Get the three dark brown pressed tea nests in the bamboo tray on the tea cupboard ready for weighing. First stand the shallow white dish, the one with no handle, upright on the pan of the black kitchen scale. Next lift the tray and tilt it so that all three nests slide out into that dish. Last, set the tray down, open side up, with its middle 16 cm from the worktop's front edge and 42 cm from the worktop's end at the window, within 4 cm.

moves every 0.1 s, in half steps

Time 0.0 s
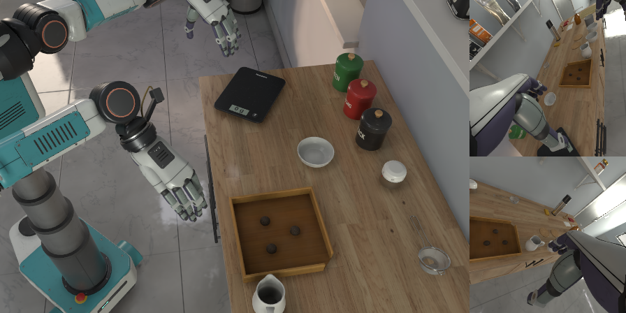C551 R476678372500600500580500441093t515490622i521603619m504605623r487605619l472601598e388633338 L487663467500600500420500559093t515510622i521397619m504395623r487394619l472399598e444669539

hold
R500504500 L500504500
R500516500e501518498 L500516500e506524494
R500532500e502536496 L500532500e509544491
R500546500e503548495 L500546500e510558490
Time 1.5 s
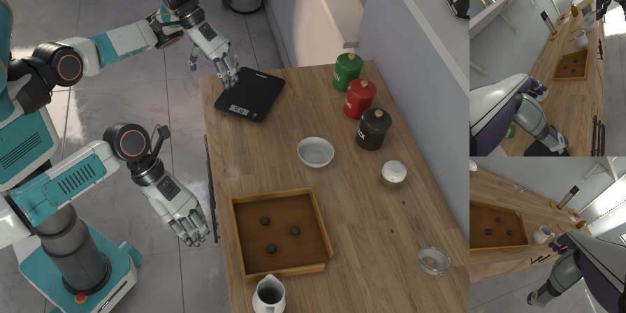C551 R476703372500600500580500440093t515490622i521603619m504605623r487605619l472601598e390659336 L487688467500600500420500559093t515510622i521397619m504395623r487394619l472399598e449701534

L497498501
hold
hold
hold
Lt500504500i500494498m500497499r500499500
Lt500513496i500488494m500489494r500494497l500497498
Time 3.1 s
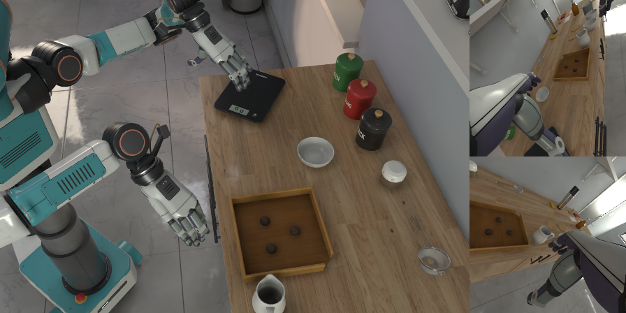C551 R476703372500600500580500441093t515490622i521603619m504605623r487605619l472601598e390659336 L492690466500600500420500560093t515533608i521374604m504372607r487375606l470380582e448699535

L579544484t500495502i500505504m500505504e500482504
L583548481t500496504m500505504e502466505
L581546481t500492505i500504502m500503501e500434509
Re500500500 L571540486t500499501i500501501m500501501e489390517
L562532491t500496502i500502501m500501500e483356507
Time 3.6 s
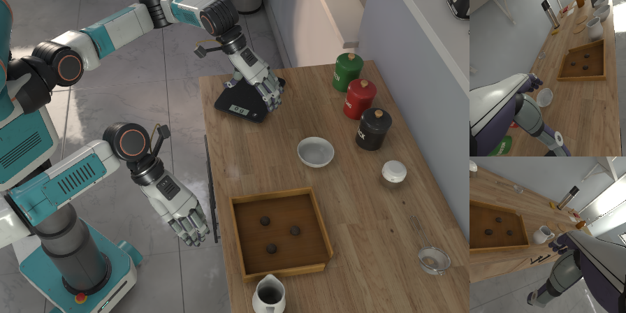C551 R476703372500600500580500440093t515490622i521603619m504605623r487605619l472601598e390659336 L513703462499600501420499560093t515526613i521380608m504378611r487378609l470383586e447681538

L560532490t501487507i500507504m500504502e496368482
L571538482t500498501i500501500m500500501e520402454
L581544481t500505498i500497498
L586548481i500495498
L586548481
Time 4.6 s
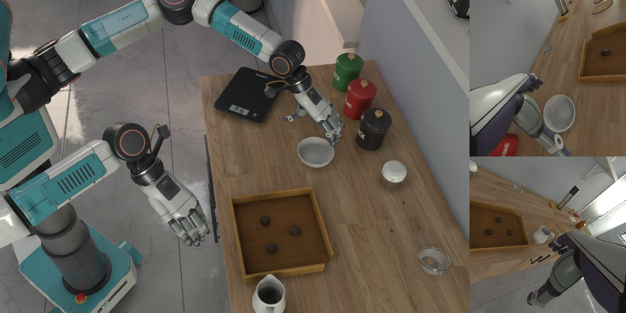C551 R476703372500600500580500440093t515490622i521603619m504605623r487605619l472601598e390659336 L555727453499600500420499560093t515527613i521379608m504378612r487378609l470383586e467661505

L540522490
L519508494
hold
hold
hold
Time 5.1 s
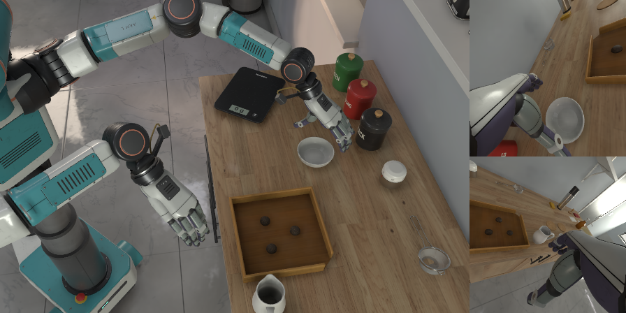C551 R476703372500600500580500441093t515490622i521603619m504605623r487605619l472601598e390659336 L561730451500600500420500560093t515527613i521379608m504378612r487378609l470383586e470665500

L500520500t500500501i500503502m500503502r500503502l501502502
L500542500t500497502i500503501m500501500l501503503
L501556498t500495503i500504502m500502501l501502502
L501556498t500498501i500501501m500501501
L499550497t500499501i500501501m500501501
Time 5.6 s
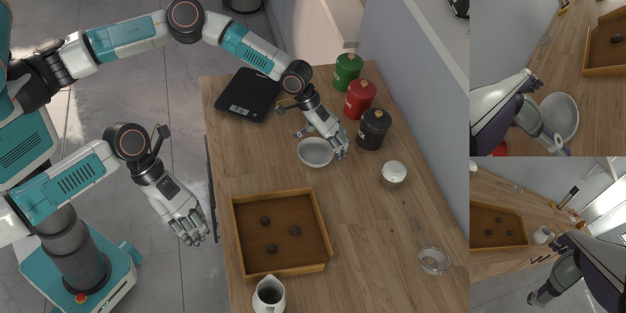C551 R476703372500600500580500441093t515490622i521603619m504605623r487605619l472601598e390659336 L561741451500600500420500559093t515523616i521383610m504380614r487381610l471386588e471670498

L498540499t500495503i500503502m500503501e504510489
L500522500t500501499i501500500m500501500e503498486
Li500499499e499494493
Li500498499m500499500
Lt500500499i500501501m500500501r500501501l500502502
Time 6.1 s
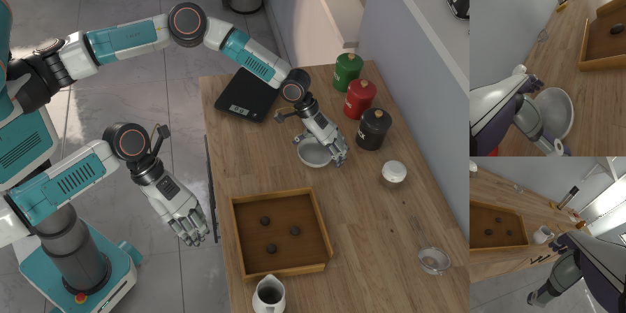C551 R476703372500600500580500441093t515490622i521603619m504605623r487605619l472601598e390659336 L561747451500600500420500559093t515524615i521383610m504382614r487381611l471386588e472671496

Lt500495502i500505504m500504503r500505503l500505504
Lt500492504i500509506m500508505r500508505l500508506
Lt501490505i500511506m500510506r500510507l500509507
Lt500491505i500511506m500511506r500510506l500509507
Lt500502500i500510505m500511504r500511504l501509506
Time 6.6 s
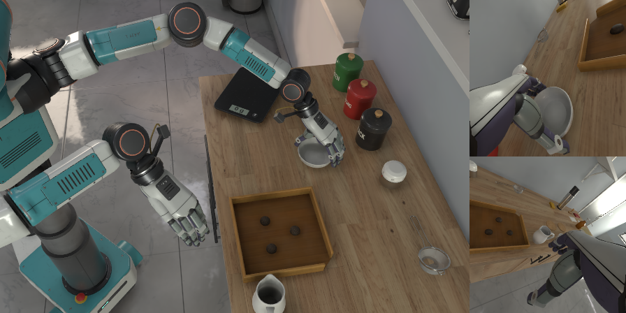C551 R476703372500600500580500441093t515490622i521603619m504605623r487605619l472601598e390659336 L561747451500600500420500559093t515515620i521395618m504392621r488391618l471396597e472671496

Lt500507496i500505502m500501500r500506501l501504502
Lt501501498i500500499r500502500
Lt500493501i500502500m500497499
Lt500492502
Lt500497501i500501500
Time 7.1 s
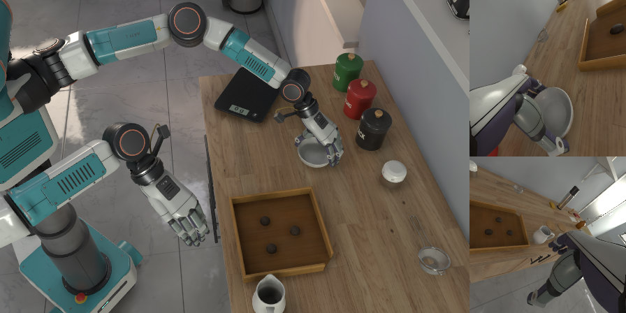C551 R476703372500600500580500441093t515490622i521603619m504605623r487605619l472601598e390659336 L561747451500600500420500559093t515514619i521398619m504394621r488397619l472400599e472671496

Lt500496501i500505502m500503502r500503500l500502501
Lt500495501i499507502m500504501
Lt500492502i499508503m500505502r500504500l500502501
Lt500491502i499510503m500505501r500503500l500502501
Lt500490502i500512503m500504501r500503500l500502501
Li500514503m500504500l500502501
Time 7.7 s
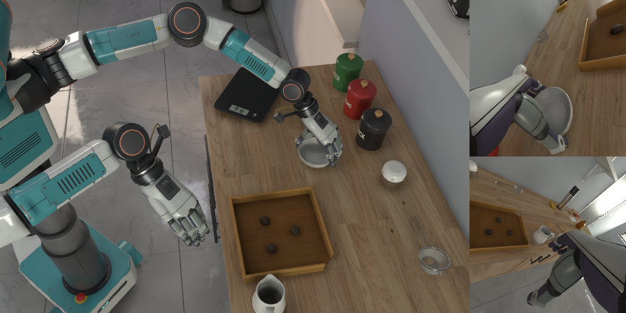C551 R476703372500600500580500441093t515490622i521603619m504605623r487605619l472601598e390659336 L561746451500600500420500559093t515510621i521397619m504399624r488401619l472403601e472671496

L500496500i500513503r500503501
L500476500
L496448503
L485426519501502498500
L474422540501504498500
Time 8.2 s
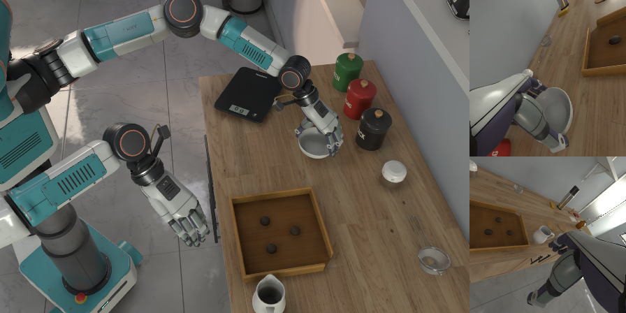C551 R476703372500600500580500440093t515490622i521603619m504605623r487605619l472601598e390659336 L559735454501600500420500560093t516509621i522399620m504399623r487402620l472405602e470666500

L458448564500506500500t497493501i498513503m500505501r501502500
L447480580499508502500
L443496587499510502500
L442498589500510500500
L440498588502510501500
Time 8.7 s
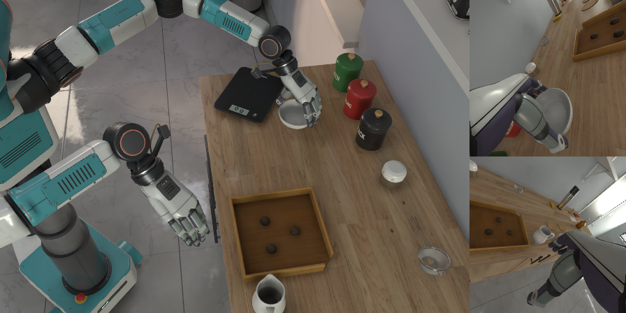C551 R476703372500600500580500441093t515490622i521603619m504605623r487605619l472601598e390659336 L545730476501600500425501566093t515510621i522399620m504400623r487402619l472405602e457667525

L440498588501510503500
L442500585499512502500
L442502582499512502500t499492500m501504500r501503501e445660543
L441502587502510501500e449628522
R498498499 L440500593504508502500
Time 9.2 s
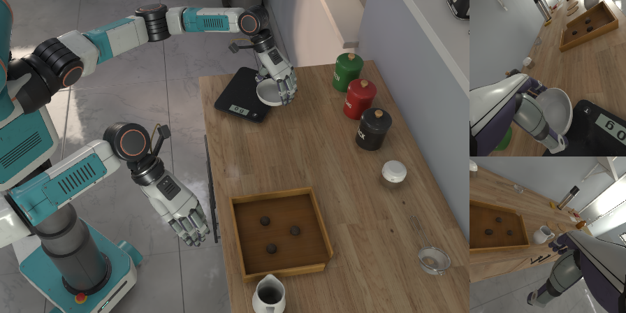C551 R476703372500600500580500441093t515490622i521603619m504605623r487605619l472601598e390659336 L529731499501600499432501573093t515510621i522399620m504400623r487402620l472405602e441700541

L440498593502510501500
L442504589501510503500
L453522574501508503500
L466536554502506501500
L482540529
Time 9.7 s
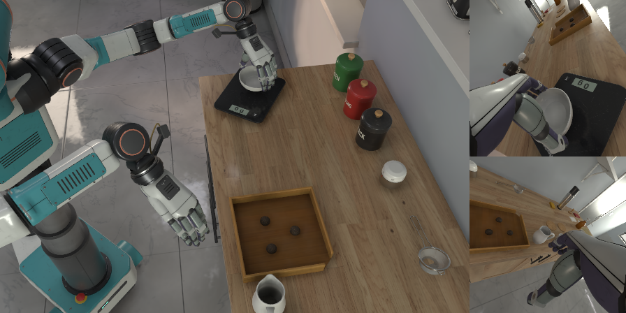C551 R476703372500600500580500441093t515490622i521603619m504605623r487605619l472601598e390659336 L518736518501600499437501578093t515510621i522399620m504400623r487402620l472405602e430716542

L493536510
L499526502
L500516500
L500508500
L497504501
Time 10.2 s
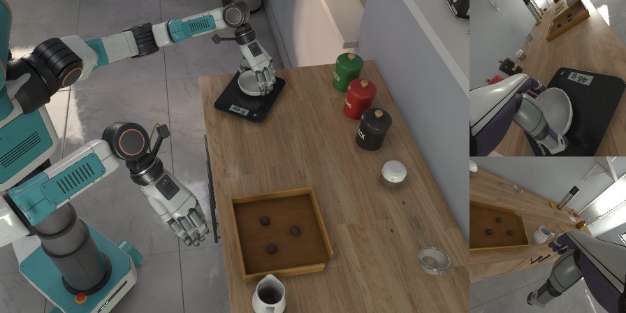C551 R475703372500600500580500441093t515490622i521603619m504605623r487605619l472601598e390659336 L517741519501600500438501578093t515510621i522399620m504400623r487402620l472405602e428718542

hold
L499504502501500503500
hold
hold
L500498500500500500500t499493501m500505501r502502500
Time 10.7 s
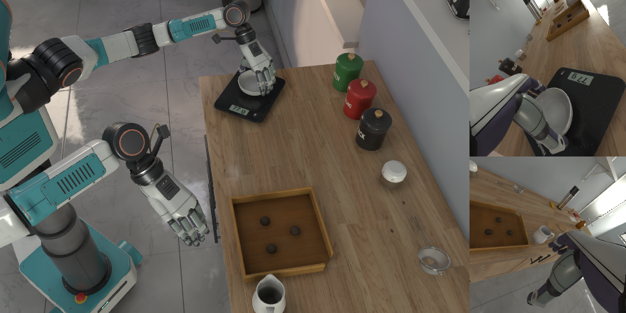C551 R475703372500600500580500441093t515490622i521603619m504605623r487605619l472601598e390659336 L517741519500600500438501578093t515510621i522399620m504400623r487402620l472405602e428718542

hold
hold
hold
Lt499494500i498511502m500504500r501503501
L500500500t499498500i499504501m500502500r501501500
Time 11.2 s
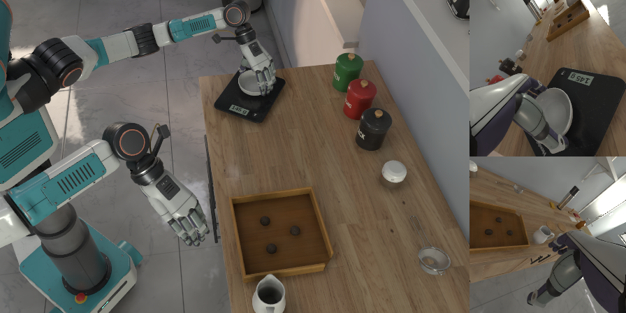C551 R476703372500600500580500441093t515490622i521603619m504605623r487605619l472601598e390659336 L517741519500600500438501578093t515510621i522399620m504400623r488402620l472405602e428718542

Lt500501500i500499500m500499500r500499500
Ll500499500
Lt500501499i500499499m500499500r500499500
Lm500499500r500499500l500499499
Lt500502498i500496498m500497500r500498500l500498499
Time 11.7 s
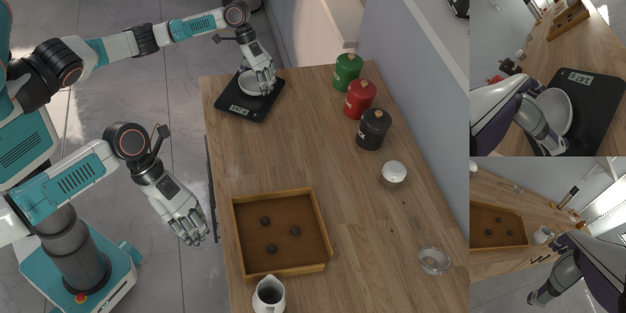C551 R476703372500600500580500441093t515490622i521603619m504605623r487605619l472601598e390659336 L518741519500600500438501578093t515512620i522397619m504398623r487400619l472403601e428718542

Lt500506497i500493495m500492497r500493499l499492495
Lt499509496i500490494m500490495r500489497l500493495
Lt497505498i499495496m500492495r500488495l500490493
Lt500501499
Lt501498501m500498499l500495497
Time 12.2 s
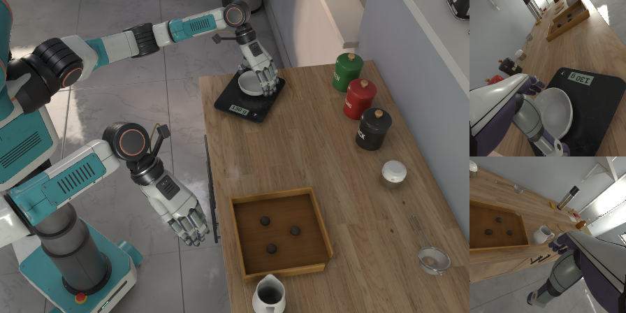C551 R476703372500600500580500441093t515490622i521603619m504605623r487605619l472601598e390659336 L518741519500600500438500578093t514520617i521388614m504387618r487387615l472392594e428718542

Lt501501500i500497499m500497498r500497498l500496497
L497480501t500503499i500496498m500496498r500497498l500497497
L496456498t500501500i500499500m500501501r500502501l500501501
L497440480498504499500t500494503i500505503m500506504r500507504l500505504
L499436456494508499500t500490505i500509506m500510506r500510506l500509506
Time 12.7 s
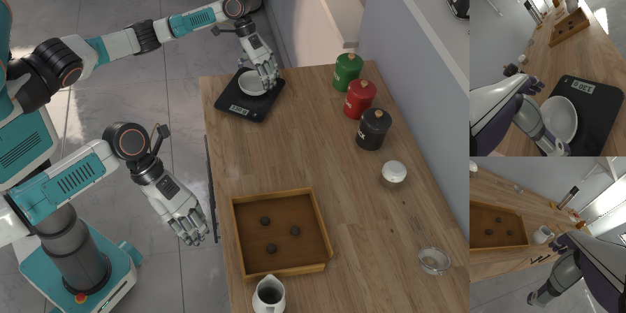C551 R475703372500600500580500440093t515490622i521603619m504605623r487605619l472601598e390659336 L517731516501600498439502579093t515518618i521389615m504388619r487389616l472392594e430715542

L500458429489512496500t500489505i500511506m500511505r500511504l500509506
L500486409485516494500i500511505m500511503r500511502l500509505
L500500400485518494500i500510504m500511501r500510501l500507504
L501502398483520493500t500496500i500510503m500511500r500510500e515502490
L499502397482520495500t500494499i500510502m500511499r500510500e515500490
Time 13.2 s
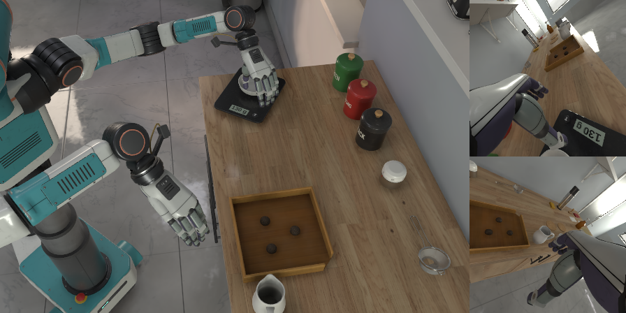C551 R476703372500600500580500440093t515490622i521603619m504605623r487605619l472601598e390659336 L517728489504599485453515587086t515507622i521405622m504406623r487406619l472404601e434715540

L499504397482518495500t500492500i500510502m500510500r500511500l500502501e518502487
L501502398481518492500t500492500i500510501m500510500r500511500
L501502398481518492500t500491500i500510500m500511500r500511500
L501502398483518493500t500490500i500511500m500511500r500511500
L501504398483518493500t500490500i500511500m500511500r500511500
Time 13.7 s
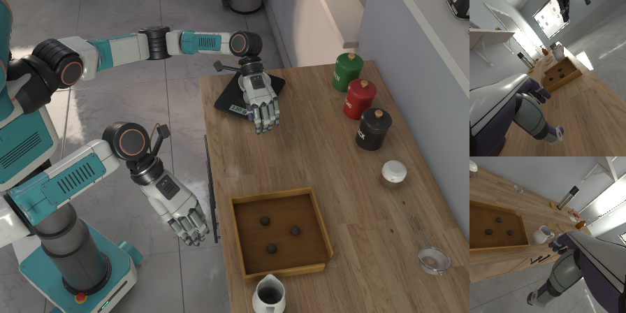C551 R476703372500600500580500440093t515490622i521603619m504605623r487605619l472601598e390659336 L517729461505595469470531590056t515493622i521422623m504423623r487423620l472405602e441715535

L501504398481518494500t500490500i500506500m500505500r500505500
L502502396481518494500t500491500i500505500m500505500r500504500l500498499
L502502396483518493500t500491500i500503500l500492496
L502502396483518493500t500491500i500503500l500492496
L501504398483518493500t500502500
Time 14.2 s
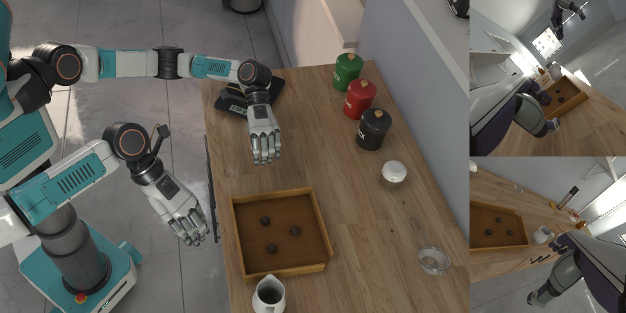C551 R476703372500600500580500440093t515490622i521603619m504605623r487605619l472601598e390659336 L517730432503589454488546588035t515479622i521429623m504429623r488429620l471398598e451722520

L502504405483518493500t500498499i500504500m500502500l500499499
L501502423485514494500i501500500m501500500l500502501
L498500444491510495500t500495500i500499500m500499500l500505503
L498500470495504497500m500499500l500506504
Lt500501500i499500500l501506503
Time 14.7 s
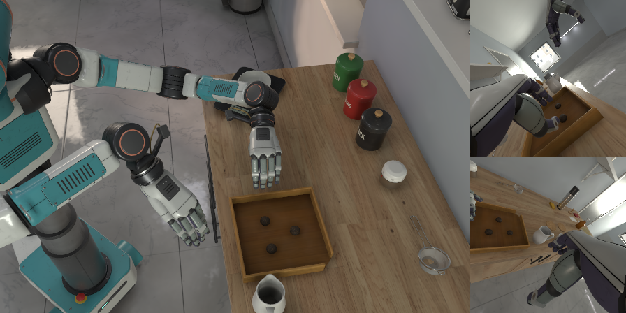C551 R476703372500600500580500441093t515490622i521603619m504605623r487605619l472601598e390659336 L517730416501584446498554584033t515477622i521429623m504429623r488429620l471403601e456729505

Lt500495498i500504499m500502499l501506503
Lt500498500i501500500m500500499l501500500
L500498500t500496500i500502500m500501500l500501500
Lt501493499i500504500m500502500l500503501
L500508500t500501500i500498500m500499500l500513504
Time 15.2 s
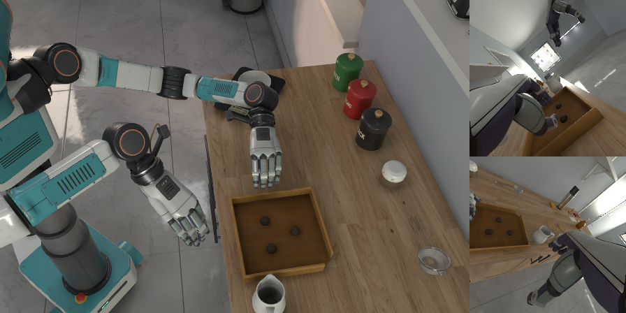C551 R476703372500600500580500441093t515490622i521603619m504605623r487605619l472601598e390659336 L517730416502584446498554584024t516471621i521434623m504431622r488429620l472408603e456729505

L499530502i500497500m500499500l500519505
L499550502l500516504
L500562500
L500562500l501504501
L498554499500502500500
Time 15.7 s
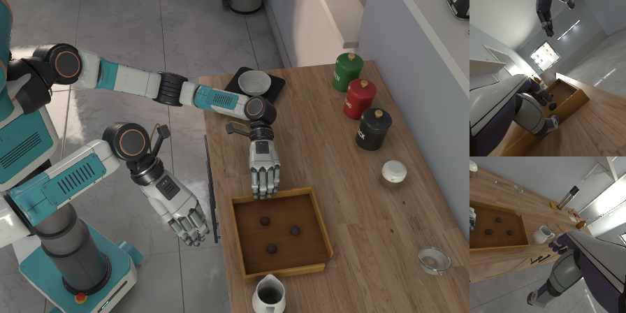C551 R476703372500600500580500441093t515490622i521603619m504605623r487605619l472601598e390659336 L517745416501584445498555584031t515475622i521430623m504430622r488429620l472427608e453734504

L498540499
L500518500
hold
L498504499t499504502
Lt499502501i500502500m500502500r500503500
Lt499500501i500504500m500504500r500505500l500502500
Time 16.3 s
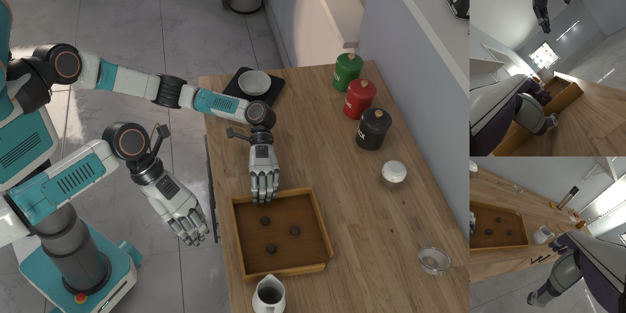C551 R475703372500600500580500441093t515490622i521603619m504605623r487605619l472601598e390659336 L517748416501584445499555584025t515471621i521431623m504431623r488430620l473428608e452736503

Lt500499501r500505500
Li500504500m500504500r500505500l500502500
Lt500499501i500504500m500504500r500505500l500503500
Lt499499501i500504500m500504500r500505500l500503500
Lt499499501i500505499m500504500r500506500l500503500
